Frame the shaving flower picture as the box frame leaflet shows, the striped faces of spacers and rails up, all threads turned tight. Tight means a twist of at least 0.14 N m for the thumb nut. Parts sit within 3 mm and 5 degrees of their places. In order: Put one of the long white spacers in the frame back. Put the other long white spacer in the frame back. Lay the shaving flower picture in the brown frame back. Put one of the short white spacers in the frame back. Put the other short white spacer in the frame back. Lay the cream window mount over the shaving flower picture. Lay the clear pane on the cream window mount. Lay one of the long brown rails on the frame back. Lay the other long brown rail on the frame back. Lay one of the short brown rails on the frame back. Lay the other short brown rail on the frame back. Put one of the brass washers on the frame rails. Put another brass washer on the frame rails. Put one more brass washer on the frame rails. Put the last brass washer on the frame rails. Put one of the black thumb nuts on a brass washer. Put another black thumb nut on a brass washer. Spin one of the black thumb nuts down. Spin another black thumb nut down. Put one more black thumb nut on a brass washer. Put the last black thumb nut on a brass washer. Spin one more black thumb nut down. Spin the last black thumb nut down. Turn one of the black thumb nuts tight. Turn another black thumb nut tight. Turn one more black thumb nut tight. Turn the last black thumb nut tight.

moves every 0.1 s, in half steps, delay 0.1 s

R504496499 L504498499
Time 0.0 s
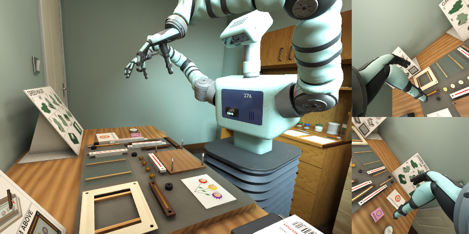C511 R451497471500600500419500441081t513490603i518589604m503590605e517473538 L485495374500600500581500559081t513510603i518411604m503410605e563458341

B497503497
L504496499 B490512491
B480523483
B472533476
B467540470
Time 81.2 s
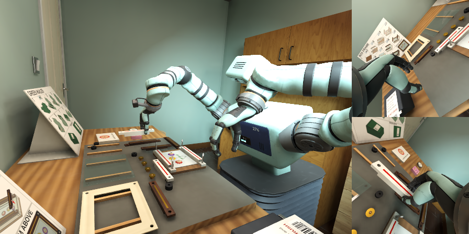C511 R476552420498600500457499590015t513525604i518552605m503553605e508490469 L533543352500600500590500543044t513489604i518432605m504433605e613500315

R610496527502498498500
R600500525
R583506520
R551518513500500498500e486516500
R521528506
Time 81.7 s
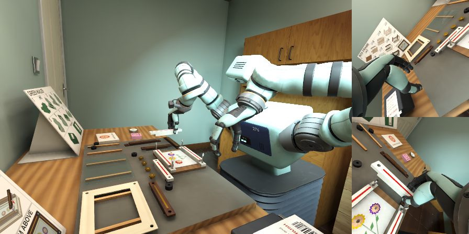C511 R502553426498600501455498589015t513525604i518552605m503553605e509488474 L533543352500600500590500543044t513489604i518432605m504433605e613500315

R505520503
hold
hold
hold
hold
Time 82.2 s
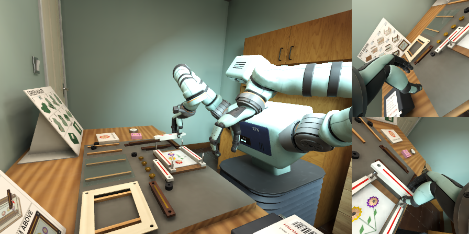C511 R503557427499600501455499589015t513525604i518552605m503553605e508489474 L532543352500600500590500543044t513489604i518432605m504433605e613500315

hold
R498498500
hold
hold
R502498502
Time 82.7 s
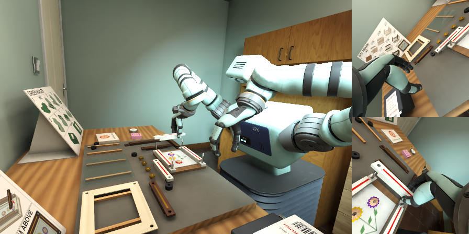C511 R503557426499600501455499589015t513525604i518552605m503553605e508489474 L533543352500600500590500543044t513489604i518432605m504433605e613500315

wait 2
R500504502
R503512504498500502500
R503516504499502504500
R503516504498502502500
R503510504
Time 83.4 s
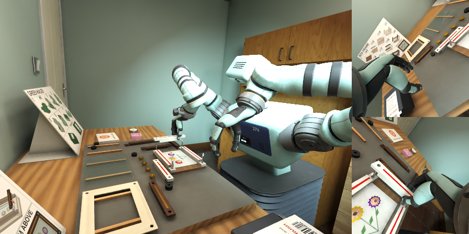C511 R503560426498600500456499590015t513525604i518552605m503553605e506491473 L533543352500600500590500543044t513489604i518432605m504433605e613500315

R500504502
R500502502
hold
R501500504
R501502504
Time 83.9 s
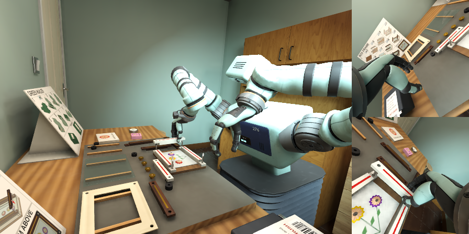C511 R503562426497600500456499590015t513525604i518552605m503553605e505493473 L533543352500600500590500543044t513489604i518432605m504433605e613500315

R503502504
R502500502
R502500500
R502502500
R500502502
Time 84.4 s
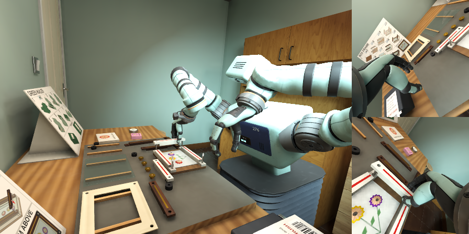C511 R503563426497600500456499590015t513525604i518552605m503553605e505493472 L533543352500600500590500543044t513489604i518432605m504433605e613500315

R501502504
hold
hold
R500498502
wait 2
R502506502498500502500
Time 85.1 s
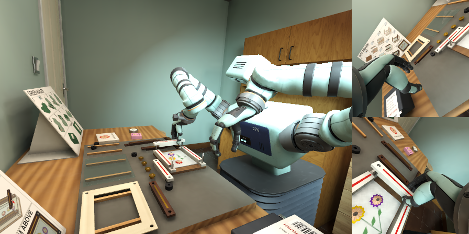C511 R503564427497600500456499590015t513525604i518552605m503553605e504494472 L533543352500600500590500543044t513489604i518432605m504433605e613500315

R503514504
R501516504
R501514504
R500510502
R500504502
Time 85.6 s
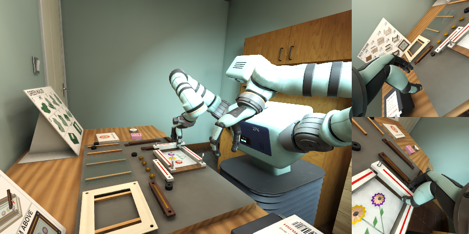C511 R503568427496600499456499590015t513525604i518552605m503553605e503497472 L532543352500600500590500543044t513489604i518432605m504433605e613500315

R501502504
R503502504
R500502502
hold
R500504502
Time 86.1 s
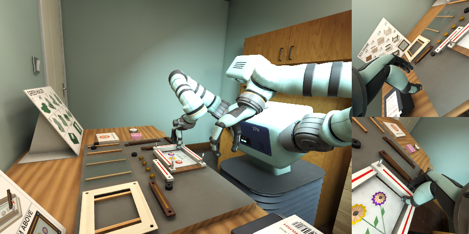C511 R503570427497600499456499590015t513525604i518552605m503553605e502497471 L533543352500600500590500543044t513489604i518432605m504433605e613500315

R502506502
R500506502
hold
R501502504
hold
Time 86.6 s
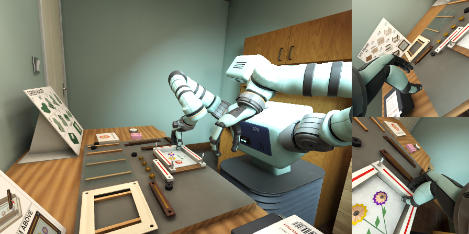C511 R503571427496600499456499590015t513525604i518552605m503553605e502498471 L533543352500600500590500543044t513489604i518432605m504433605e613500315

hold
R500498502
hold
hold
hold
R500498502
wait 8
R501500504t500508498i499494498m501497499
R501502504t500501500i500499500m500499500 L499498504t500497500i500503500m500503500
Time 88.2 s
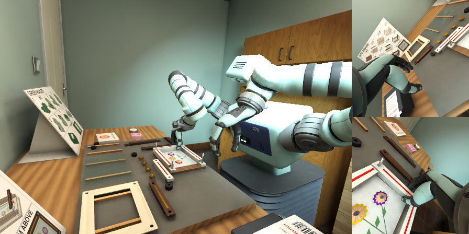C511 R503571427496600499456499590015t513525604i518552605m503553605e502498471 L533543352500600500590500543044t513489604i518432605m504433605e613500315

Rt500499500i500501500m500501500 L492504510t500495500i500505500m500505500
Rt500499500i500502500m500502500 L478510514m500505500
Rt500499500i500503500m500503500 L463520521t500495500i500505500m500504500
R502496502t500498500i500503500m500503500 L450530529t500498500i500501500m500501500
R502482502t500496500i500504500m500504500 L434538538t500493499i500505499m500503499
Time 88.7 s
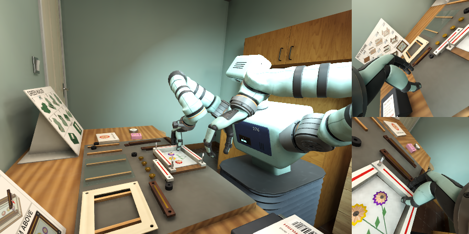C511 R503571427496600499456499590019t513522604i518554606m503554605e502498471 L528546354500600500590500543034t513484604i518437605m504438605e607499317

R499462504500496500500 L422544544t499500500i500501500m500501500
R493440516500484500500t500499500i500503500 L419546547t500494499i500505499m500503499
R488428526500470500500m500501500 L421548546t500501500i500499500m500500501
R478440538500452500500i500501500 L428542541
R470458548500438500500 L439536535
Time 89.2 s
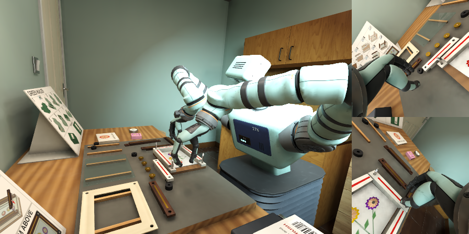C511 R501560429497600499445499584027t513520604i518559606m503558605e506490478 L507559365501600500590499543026t513479604i518442605m504440605e581499325

R469470552502432500500 L456530526i500499501
R469474552502432500500e506516613 L474522515
R468472550502432500500e501540622 L489512506m500500499
R468474550502432500500e505556623
R467474553502432500500e519562621
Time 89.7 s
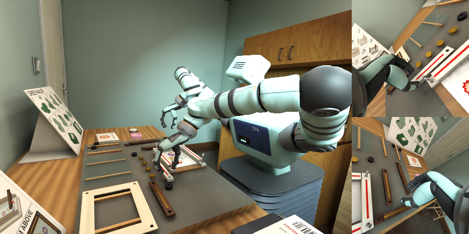C511 R491550444499600498404500528026t513520604i518559606m503559605e511494516 L496567371500600500590500543029t513481604i518439606m504440605e570503331

R469474552502432500500e530566611
R470474550502434502500e535566593
R471476546502440502500
R478480536502452502500
R486484523502466502500
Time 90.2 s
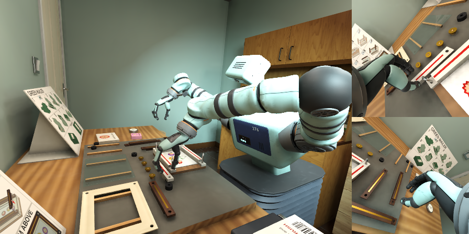C511 R483544458500600499405500468026t513520604i518559606m503559605e521510540 L496567371500600500590500543029t513481604i518439606m504440605e570504331

R494490511502482500500
hold
hold
hold
hold
hold
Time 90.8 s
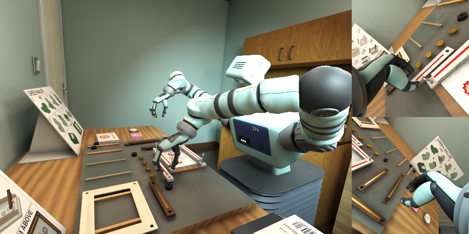C511 R481543460500600500410500457026t513520604i518559606m503559605e522511542 L496567371500600500590500543029t513481604i518439606m504440605e570504331

R506496497 L504496497
hold
hold
hold
L504510499
L504522497
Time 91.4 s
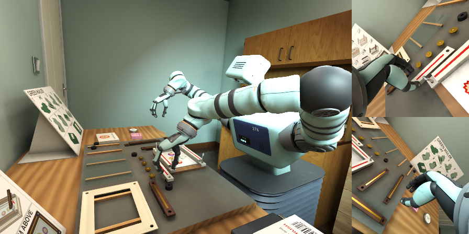C511 R481543460500600500410500457026t513520604i518559606m503559605e522511542 L496567371500600500590500543029t513481604i518439606m504440605e570504330

L504526497
L502524500t500499500i500504499m500502500
L502514500t500496500i500506499m500504500
L504502499500498500500i500506500
Lm500504500
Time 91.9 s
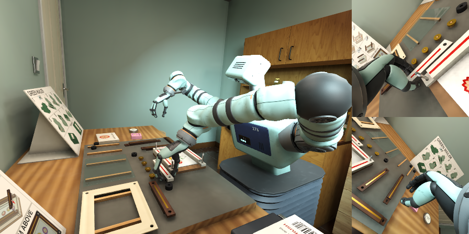C511 R481543460500600500410500457026t513520604i518559606m503559605e522511542 L496574371500600500590500543026t513480604i518443605m504441605e568507330

Lt500497500i500504500m500504500
Li500505500m500504500
Lt500497500i500506500m500504500
Lt500502500i500500499m500504500
L502498500i500499499m500505500
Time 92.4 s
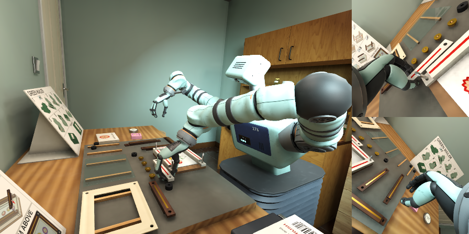C511 R481543460500600500410500457026t513520604i518559606m503559605e522511542 L496573371500600500590500543018t513478604i518448606m504447605e568506330

Lt500494499i500506498m500501499
Lt501486497i500510498m500501499
Lt502481495i499512497m500502498
Lm500503498
L502494500i499512496m500504498
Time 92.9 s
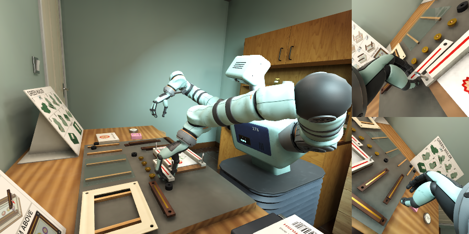C511 R481543460500600500410500457026t513520604i518559606m503559605e522511542 L496573371500600500590500543016t513477604i518449605m504448605e568506330

L502482500
L502464500
L504440499
L506424501500496500500
L519434513500474500500
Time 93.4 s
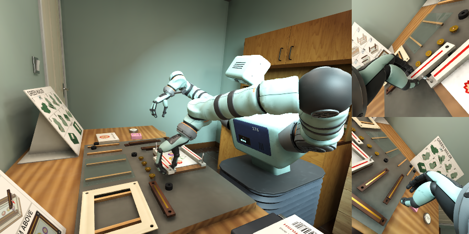C511 R481543460500600500410500457026t513520604i518559606m503559605e522511542 L496564371500600500590500544015t512476604i518449606m504448605e571501331

L532452523500450500500
R502498500 L540474530500438500500
L540490532500434500500
L542498529500434500500
L541498527500434498500
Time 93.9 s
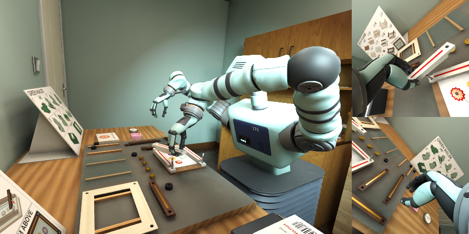C511 R481543460500600500410500457026t513520604i518559606m503559605e522511542 L505556378500600500557500582015t512476604i518449606m504448605e567491344

L541496527500434498500
L542496529498434500500
L544498529498434500500
L542498529500434500500
L539498528502438498500
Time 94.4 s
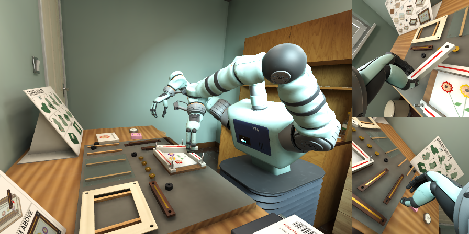C511 R481543460500600500410500457026t513520604i518559606m503559605e522511542 L516555386500600500498500600015t512476604i518449606m504448605e561489357

L537500524500444498500
L527504518500458500500
L518506511500472500500i499513495m500503499
L511502504500486500500
hold
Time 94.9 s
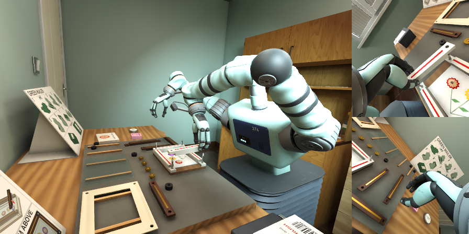C511 R481543460500600500410500457026t513520604i518559606m503559605e522511542 L523556391500600500460500591015t512476604i518449606m504448605e558491359

L504498499
hold
hold
L502504500498498500500
L502512502496496503500
L502514502497494505500
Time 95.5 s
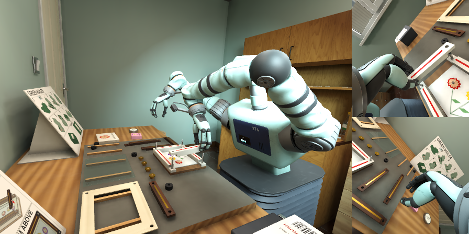C511 R481543460500600500410500457026t513520604i518559606m503559605e522511542 L523558391500600499457501590015t512476604i517449606m504448605e557492360

L502512502497494505500
L502506502
hold
hold
L504500497498502502500
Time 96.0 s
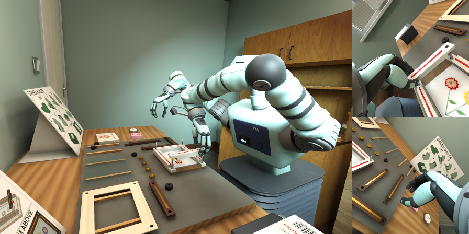C511 R481543460500600500410500457026t513520604i518559606m503559605e522511542 L523560392498600497454502589015t512476604i517449606m504448605e556494360

L504502497496502503500
L504502497
L504500497
L504500497
L502502500
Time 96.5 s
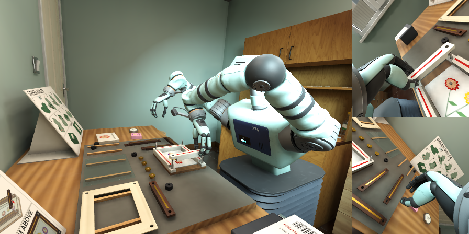C511 R481543460500600500410500457026t513520604i518559606m503559605e522511542 L523561391497600495455503589015t512476604i517449606m504448605e556494360

L502502502
L502502502
L504500499
L506500499
L504502497
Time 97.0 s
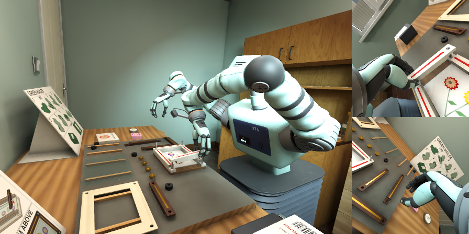C511 R481543460500600500410500457026t513520604i518559606m503559605e522511542 L523562391497600495455503589015t512476604i517449606m504448605e555495360

L504504497
L502504500
L502502500
L502500500
Li500514495m500502500
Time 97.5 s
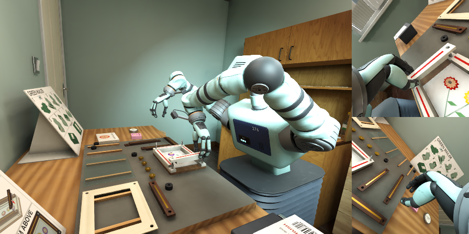C511 R481543460500600500410500457026t513520604i518559606m503559605e522511542 L523564391497600495455503589015t512476604i517449606m504448605e555496360

hold
hold
L504504499498500502500
L504512501499500506500
L504516501499500506500
